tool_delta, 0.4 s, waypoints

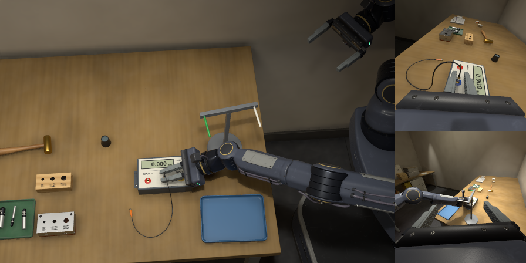R 368 1231 929, -79 22 -57, -59 -1 81, 110. L -89 1553 698, -90 42 -10, -15 -8 99, 17. Camera 2423, 1 88 48, 100 -1 0

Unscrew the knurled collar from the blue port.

R500500500500500500500 L499501501443498542500
